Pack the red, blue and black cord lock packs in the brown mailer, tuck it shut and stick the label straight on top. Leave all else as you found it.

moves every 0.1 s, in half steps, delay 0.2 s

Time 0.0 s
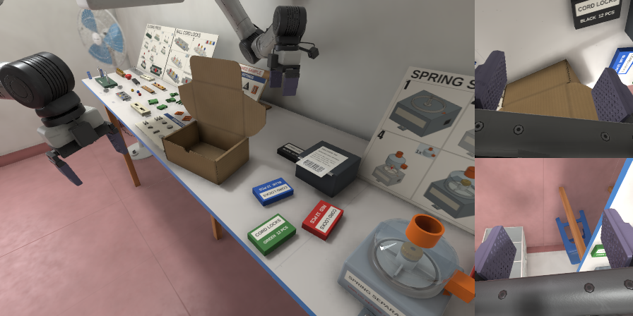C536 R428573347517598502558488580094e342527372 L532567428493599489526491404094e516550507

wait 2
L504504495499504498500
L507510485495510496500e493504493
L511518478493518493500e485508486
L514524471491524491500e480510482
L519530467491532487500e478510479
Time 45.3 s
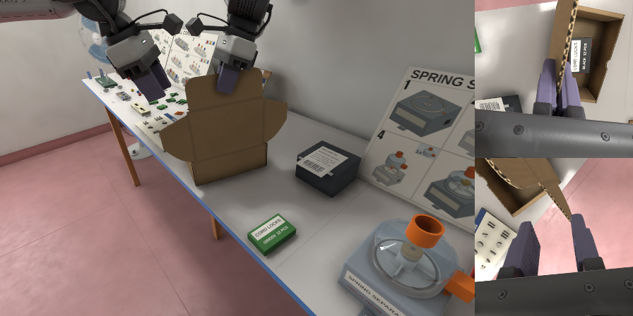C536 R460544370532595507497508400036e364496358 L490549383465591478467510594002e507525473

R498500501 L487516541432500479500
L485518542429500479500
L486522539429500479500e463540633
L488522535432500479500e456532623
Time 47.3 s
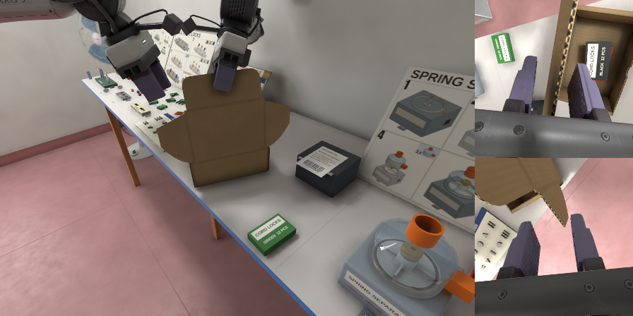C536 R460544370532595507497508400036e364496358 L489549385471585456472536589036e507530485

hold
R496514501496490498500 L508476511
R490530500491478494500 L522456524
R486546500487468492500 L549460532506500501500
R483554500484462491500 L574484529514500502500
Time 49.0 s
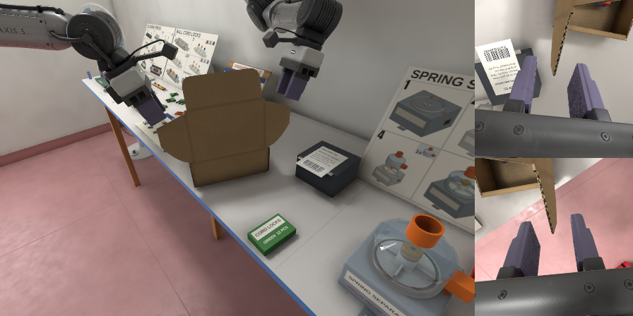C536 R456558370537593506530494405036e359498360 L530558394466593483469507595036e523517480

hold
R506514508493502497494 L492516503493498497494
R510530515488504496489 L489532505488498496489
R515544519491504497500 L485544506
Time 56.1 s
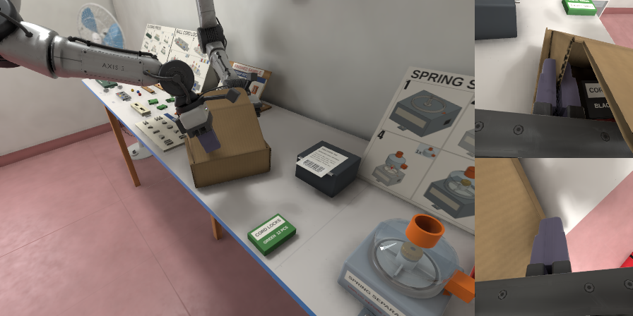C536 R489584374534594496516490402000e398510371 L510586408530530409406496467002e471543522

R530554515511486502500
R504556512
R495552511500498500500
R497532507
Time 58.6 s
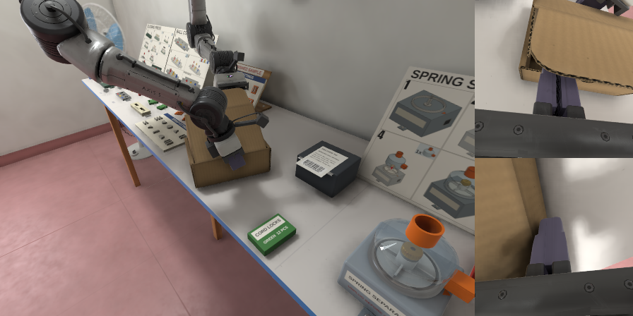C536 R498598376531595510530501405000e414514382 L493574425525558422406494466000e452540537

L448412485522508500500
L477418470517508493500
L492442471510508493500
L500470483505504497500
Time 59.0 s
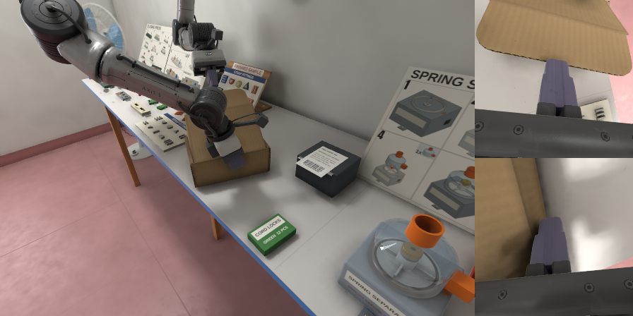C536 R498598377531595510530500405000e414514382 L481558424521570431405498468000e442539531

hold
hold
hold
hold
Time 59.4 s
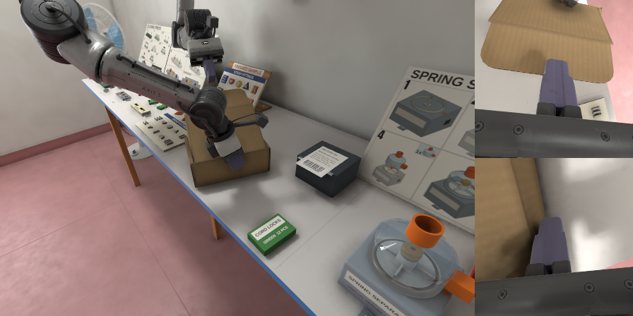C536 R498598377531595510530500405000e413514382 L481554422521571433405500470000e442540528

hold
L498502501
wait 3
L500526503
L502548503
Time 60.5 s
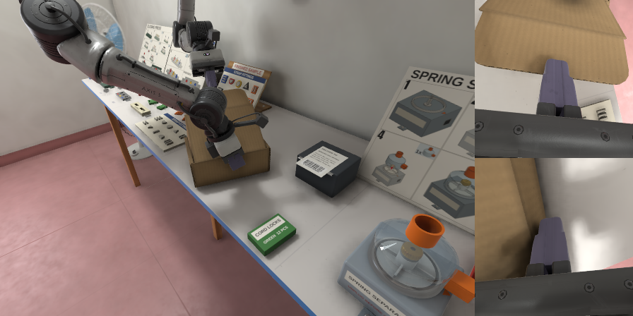C536 R498598376531595510530500405000e413514382 L481564422521571433405500470000e444540530

L497538500
L498538497
L500536493
L500536490
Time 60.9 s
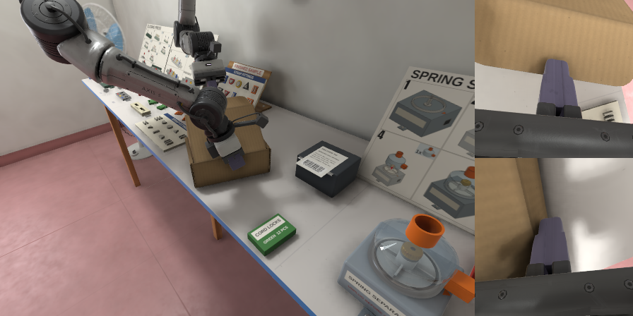C536 R498598376531595510531500405000e414514382 L481571423522571433405500470000e444540531

L502534486
L503534483
L503532481
L504530478
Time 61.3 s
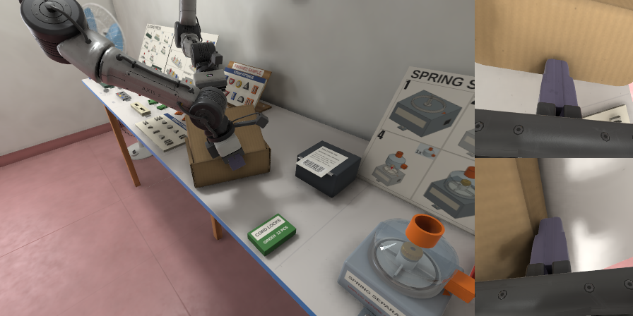C536 R498598376531595510531500405000e414514382 L482578421521571433405500470000e446540529

L506526477
L506526474
L508524473
L506522474
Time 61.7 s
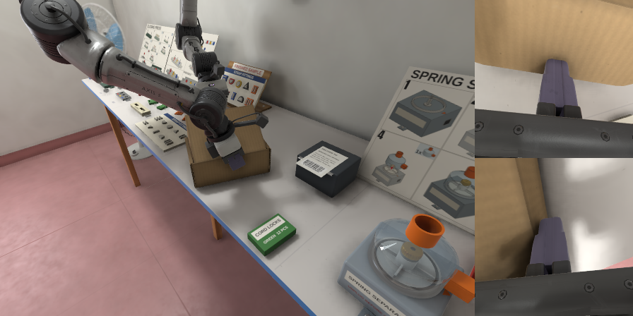C536 R498598376531595510531500405000e413514382 L483584416521571433405500470000e447541525

R499508506 L503516483
R500510507 L499514496
R500514507 L500518503
R500516507 L500520507
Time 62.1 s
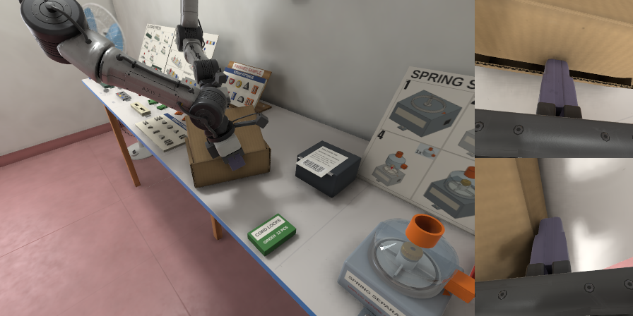C536 R498598377531595510530500405000e414514382 L484587413521571433405500470000e449542521

R500518507 L500520507
R497518507 L497516507
R497516507 L499510506
R497516507 L497506507
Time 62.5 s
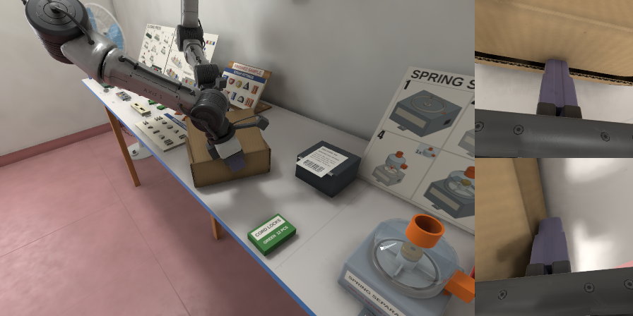C536 R498600377531595510530501405000e415514384 L483591414521571432405500470000e449542522

R497516507 L496500508
R497516507 L495492511
R497516507 L495484518
R497518507 L495482521
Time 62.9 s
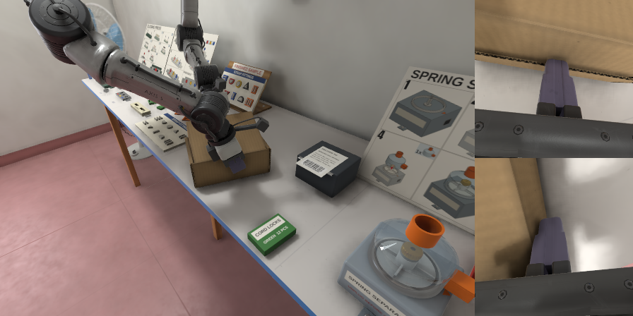C536 R498601377531595511530501405000e415515385 L483591415521571432405500470000e448542523

L496488515
hold
L498500504
L500500503
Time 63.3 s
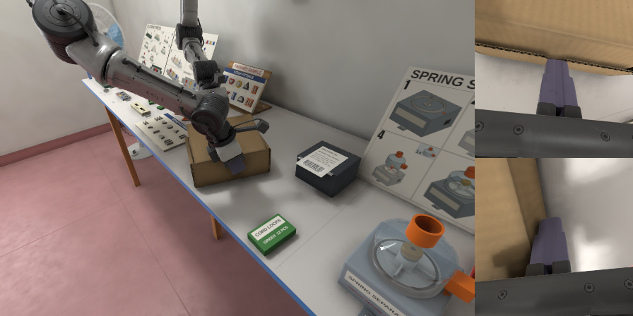C536 R498602377530595511530501405000e416515385 L482589418521571433405500470000e447541526

hold
hold
L500500503
L501500504
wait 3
R498486501 L500476497500502500500
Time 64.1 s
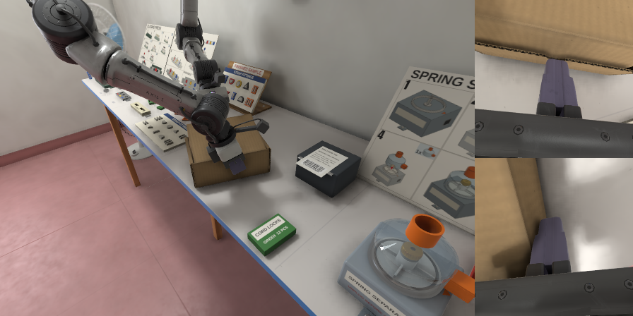C536 R498602377530595511530501405000e416515385 L483589418521571433405500470000e448541526

R499460498500502497510 L503450491
R503436491507512493508 L507430478500502500500
R505432487518522490519e460482457 L511426463500502500500
R501450494531534488500 L518446441
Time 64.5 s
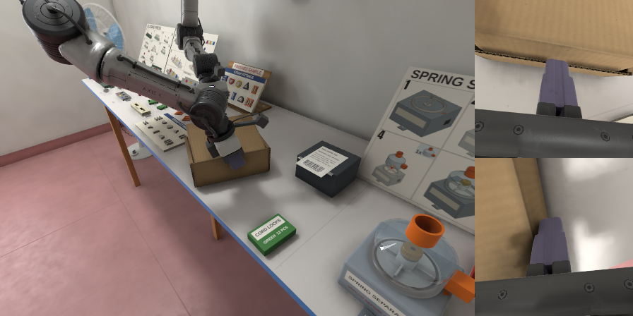C536 R498595376532594511527502404000e412513380 L483580417521571432404500471000e448542525

R497470502543542485534 L523476428
R488476514550542485500 L517514444
R478470520551540489536 L506540474
R477464530544534496500 L499552498
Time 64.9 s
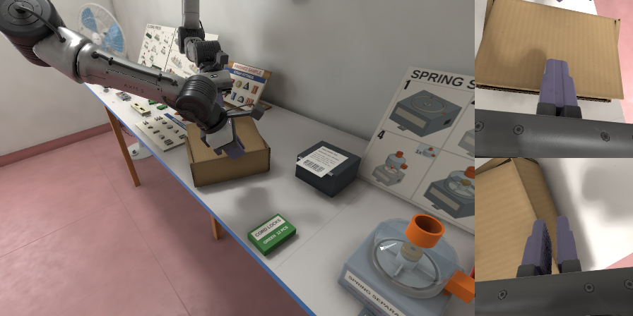C536 R498587376544587523505523403013e405513377 L487573405520571432404500472000e451543516

R483466531533528502500 L497550507
R493476522518516502500 L499546508
L500544510
L500536507
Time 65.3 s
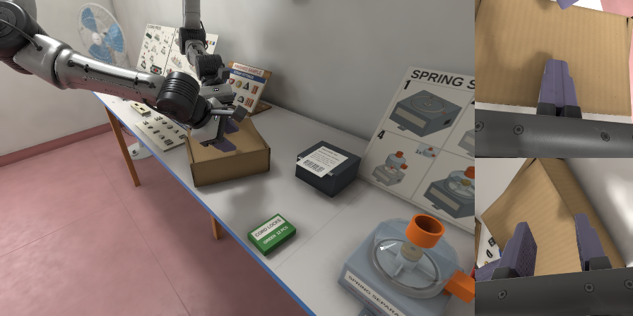C536 R494580381553578535485549414046e394516376 L487583404520571432404500472000e453543513

L500530503
L500516500
L498504501
L500488503
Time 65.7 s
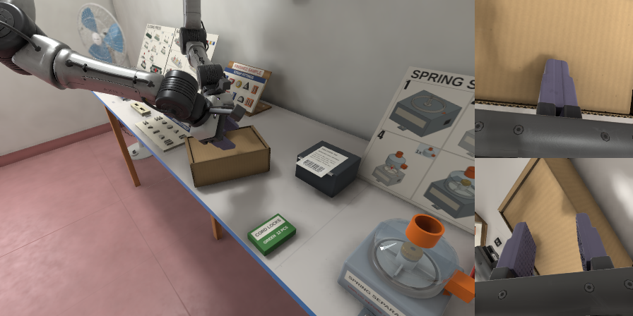C536 R494579382553577535484550415046e393517376 L487589405520570432404500472000e453543513

L498468504
L498452501e488498504
L500452500e488496501
L500470500
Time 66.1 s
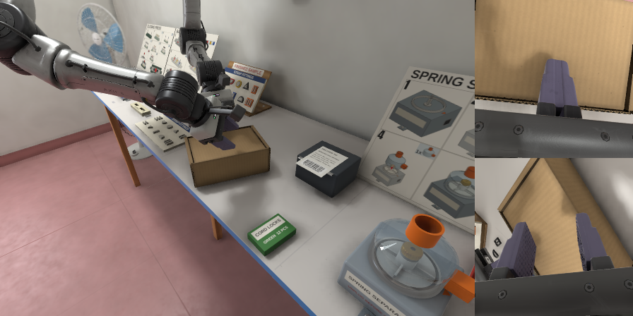C536 R494580382553577535484550415046e393517376 L487584405520571432404500472000e452543514

hold
hold
hold
hold
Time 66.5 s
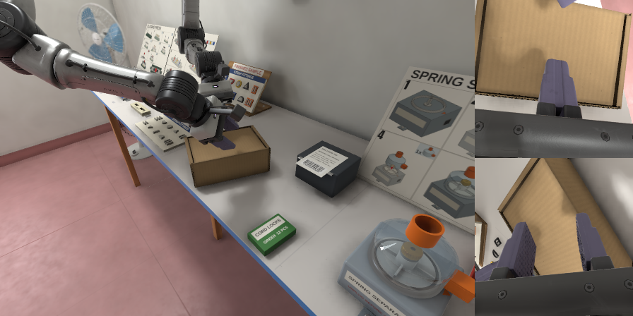C536 R494580382553577535484550415046e393517376 L487580406520571432404500472000e451543514

hold
L500500497
hold
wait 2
B501500500
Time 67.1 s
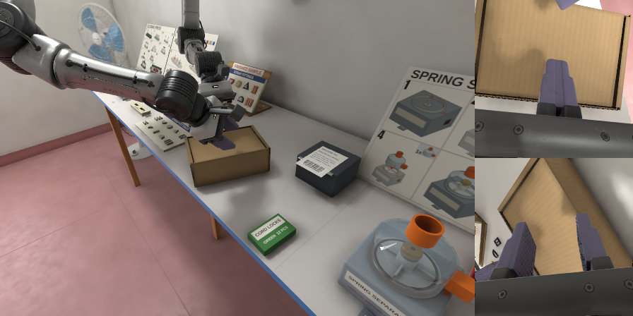C536 R494580382553577535484550415046e393517376 L487580405520571432404500472000e451543514

B508500500
B520500500
R504498495 B535501500
R504496492500500500500 B548501500
B557501500
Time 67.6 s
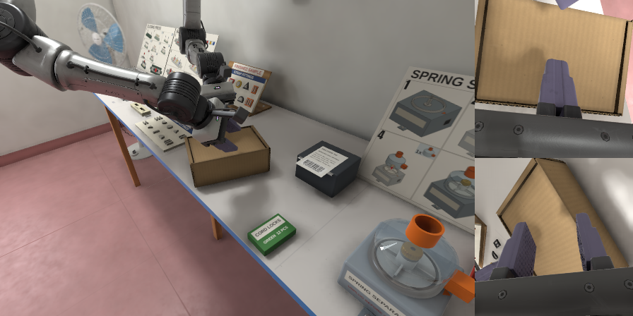C536 R498580377553577535484550415046e398517370 L491580400520571432404500472000e456543508

R500500497 B562501500
B564501501
B561501501
R500500500 B555501500
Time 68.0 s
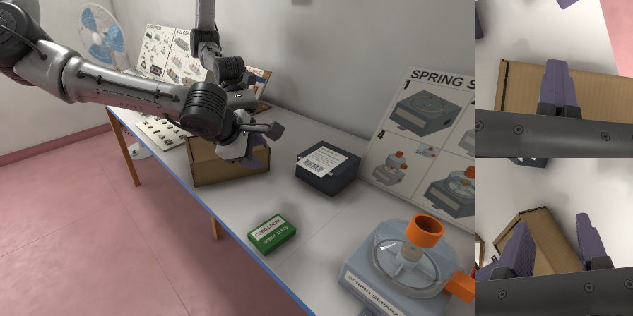C536 R515580357553577536484550415046e414517351 L507580380520571432404500471000e472543489

B545501500
B532501500
B518500500
hold
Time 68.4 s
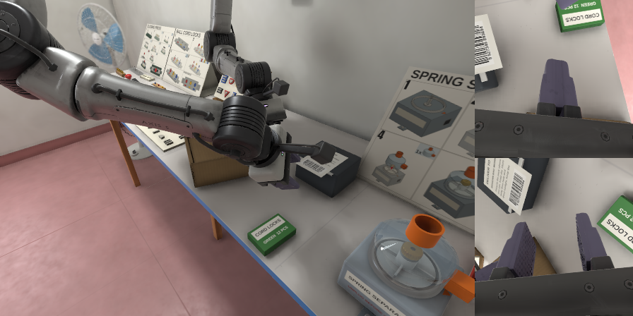C536 R527579343553577536484550415046e425517338 L519580366520571432404500471000e483543477

hold
hold
hold
hold
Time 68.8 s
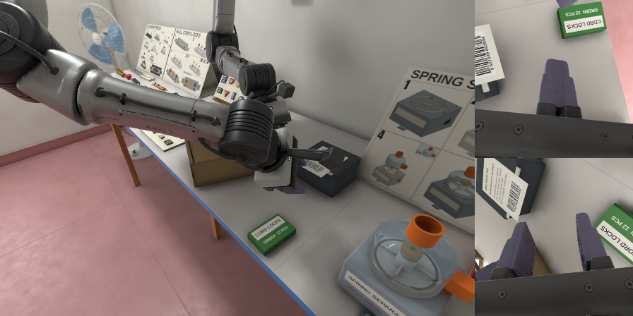C536 R528580341552577536484550415046e427517335 L520580365520571432404500471000e485543473

hold
hold
hold
R503500501
R509498499503502498500e507508510
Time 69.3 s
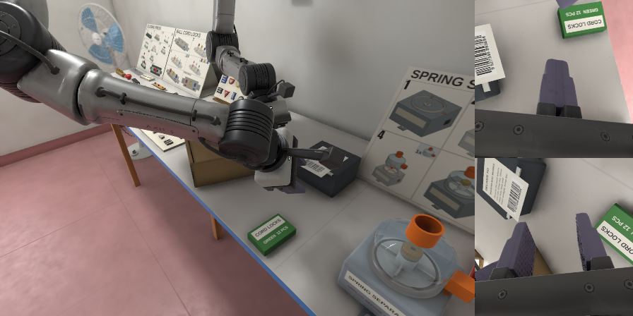C536 R528580341553577536484550415046e428517335 L521580364520571432404500471000e485543473

R519496499508504497500e514514520
R526498499510506498500e522522531
R532500500515508497500e526526541
R529506504519510496500e530530550
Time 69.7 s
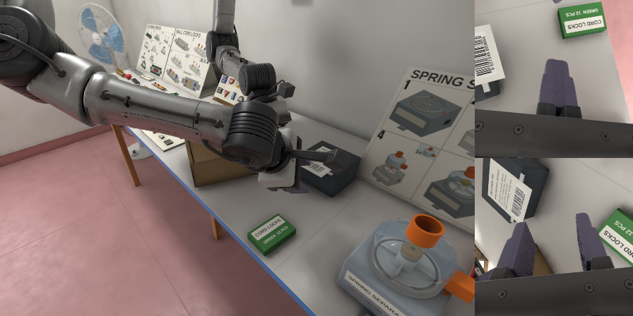C536 R531579341555575538483554418046e430519338 L521580364520571432404500471000e485543473

R522514511524512496500e529532555
R515522519528514498500e528532561
R508528526532514497500e527532564
R502532535532512497500e524528563
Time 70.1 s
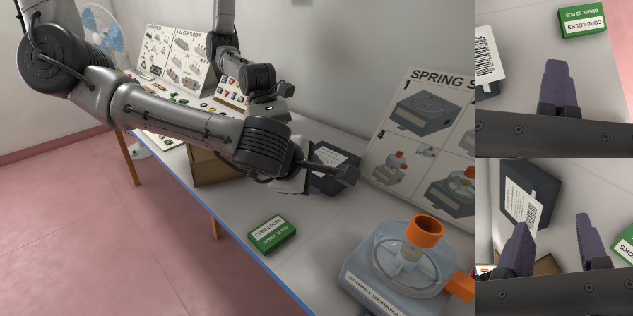C536 R536581342559568544479565427046e435524346 L521580364520571432404500471000e485543473

R494534541532510497500e522524560
R492532542530508498500e518518553
R491528540526506499500e514514544
R494520531517504500500e509510530
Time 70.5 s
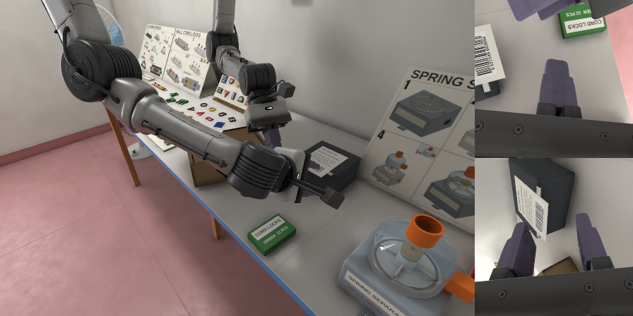C536 R536588350564554555475582449046e441530362 L521580364520571432404500471000e485543473

R498510518509504499500e504504517
R499504506e500502507
hold
hold
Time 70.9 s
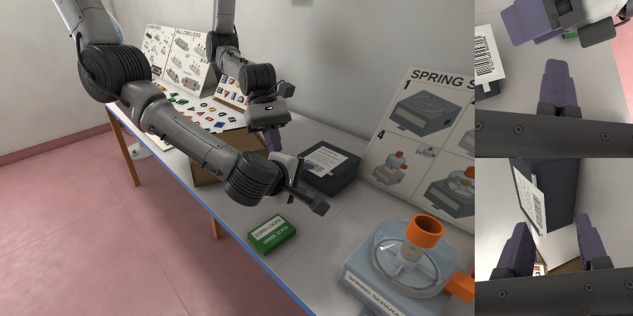C536 R535591355566548557474586457046e442532366 L521580364520571432404500471000e485543473

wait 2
R500500500 L501500502499498503500
L502502506501494509500e505502504
L503506515504488519500e510502508
L503508522503480529500e517502510
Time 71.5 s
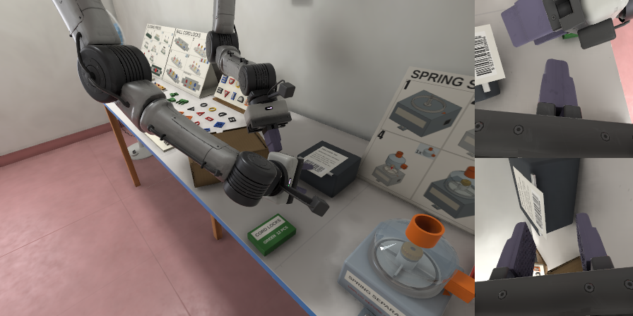C536 R535591355566549557474586457046e442532366 L521580365520571432404499470000e486543473

L505508528506474540500e519502514
L502510535509470545500e525502515
L503508539512464552500e529502517
L500506546516460557500e532502522
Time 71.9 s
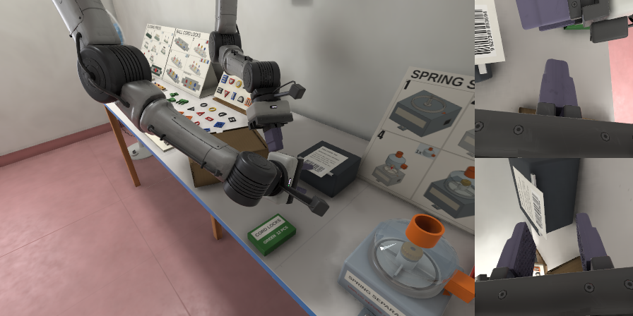C536 R535591355566549557474586457046e442532366 L521581369513577438413479456000e489543476

L498502550519456560500e535502522
L496496554522454560500e538500523
L494492555527452559500e539498524
L493488556530454557500e539498524
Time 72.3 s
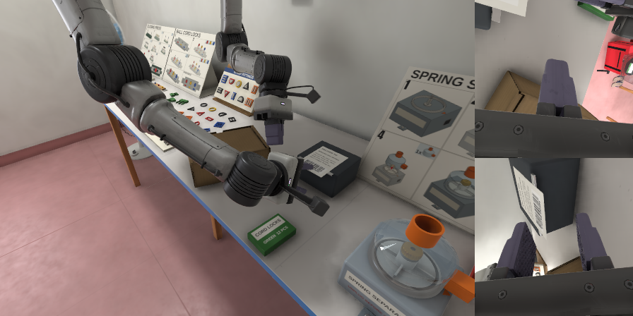C536 R535591355566549557474586457046e442532366 L521582378499585447439457434000e494544479

L491484557533456555500e538498523
L489478558535458551500e538496523
L491476557536462545500e538494523
L493474553536466538500e534494520
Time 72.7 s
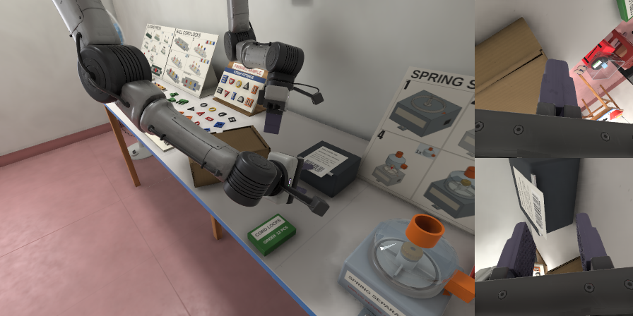C536 R535591355566549557474586457046e442532366 L519579391475589463489459409000e504543486

L494474551534470532500e530496516
L494476543533476526500e526496513
L496480537526482521500e522496511
L498484528520486515500e517496507
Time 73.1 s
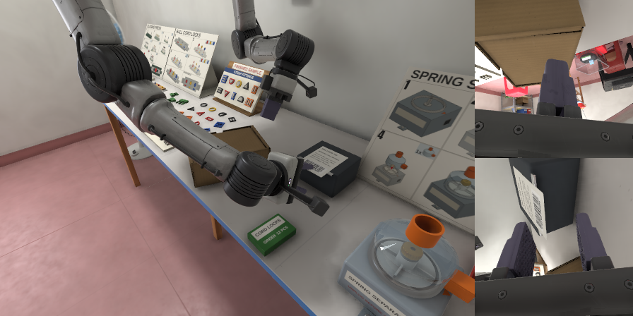C536 R535591355566549557474586457046e442532366 L518574402459588477519484403000e510542489

L498490518514490510500e512498506
L500494510508496504500
hold
hold
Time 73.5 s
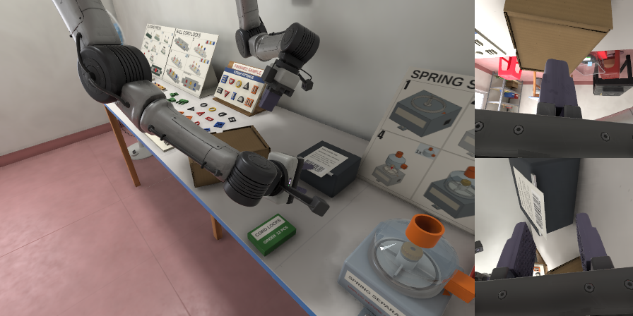C536 R535591355566549557474586457046e442532366 L517571407452587485529499404000e512541491

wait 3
L498500501
hold
L498500501
hold
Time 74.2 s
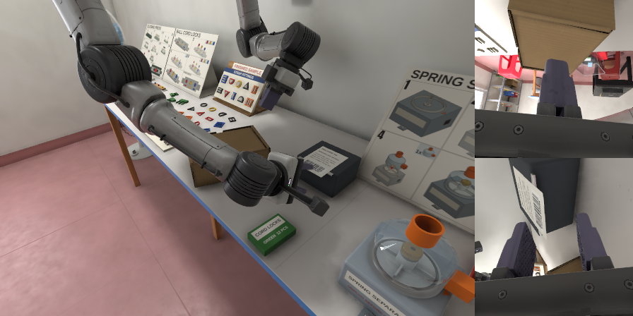C536 R535591355566549557474586457046e442532366 L517571408452587485529500404000e512541491

hold
R510488525511510512500 L498500501500500500520
R518478546520520522500 L498502501501498502500
R514484541517516517500
L499500503
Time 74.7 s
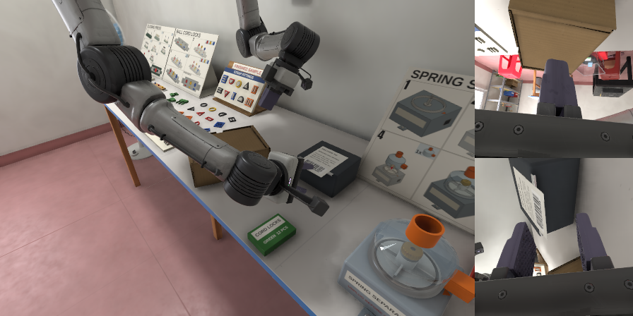C536 R536589358566549556468587462046e440534369 L517571408452587485529500404000e512541491

R502498499
hold
R501500502
hold
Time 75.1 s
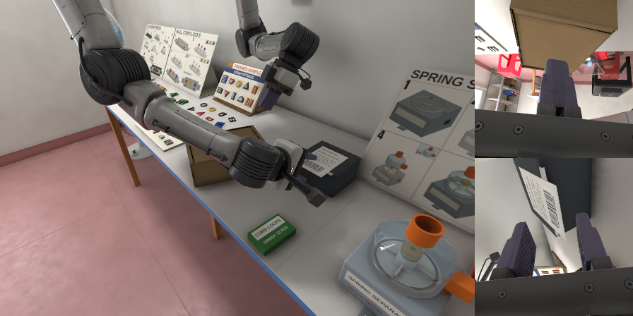C536 R537588361566550556461587468046e440534371 L517571408452586485530500405000e512541491

hold
hold
hold
R512506511500498500500
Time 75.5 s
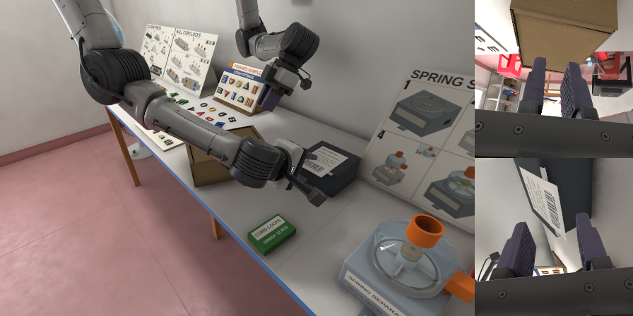C536 R537588361566550556461587468046e440534371 L517571408452586485530500405020e512541491

R526510521500496500500
R533510526
R526508521
R514506513
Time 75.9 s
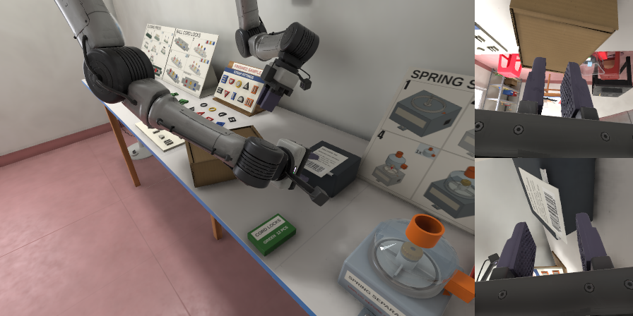C536 R541590364565550557462587468046e445532372 L517571408452586485530500405020e512541491

hold
hold
R499500498500500500460
R499500498500500500460
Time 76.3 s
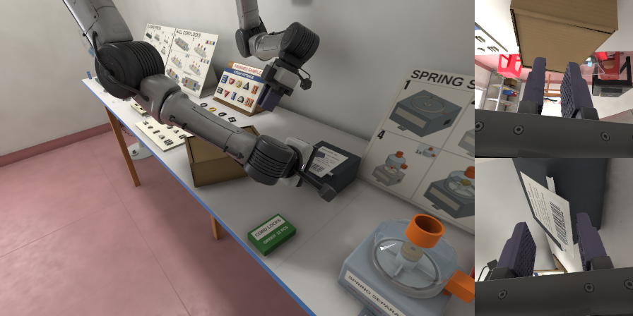C536 R544590366565550557462587468046e447532372 L517571408452586485530500405020e512541491

R500500500500500500460
R500500500500500500460
R500500500500500500465
hold
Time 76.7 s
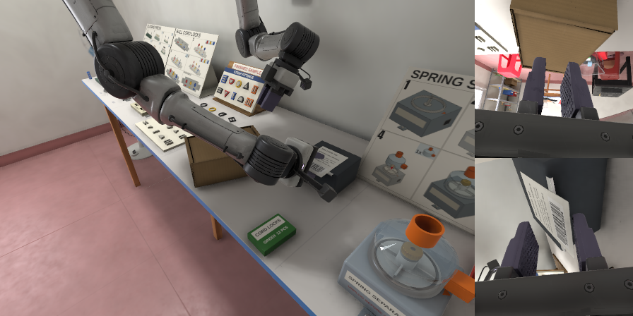C536 R543590366565550557462587468031e447532372 L517571408452586485530500405020e512541491

hold
hold
R500500500
hold
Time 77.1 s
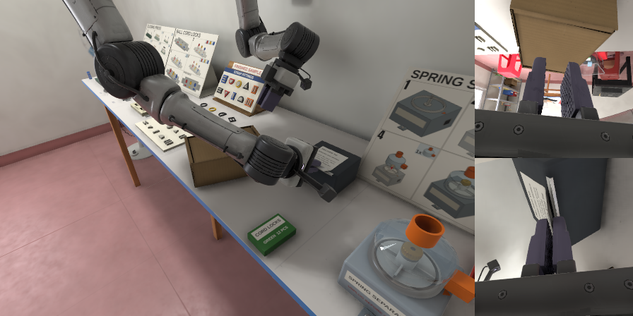C536 R544590366565550557462587468000e447532372 L517571408452586485530500405020e512541491

hold
R500484500
R500466500
R499454498
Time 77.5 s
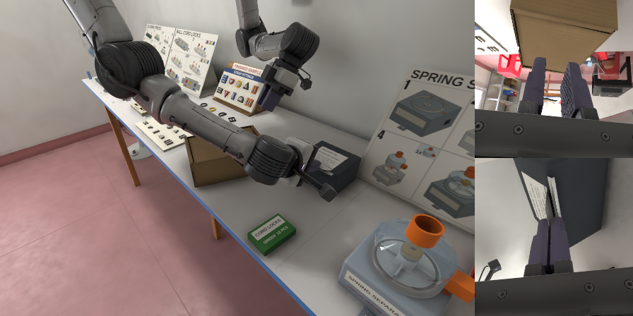C536 R544590366565550557462587468000e447532372 L517571408452586485530500405020e512541491

R497450499
R500442500
R498438504
R481442511500504500500
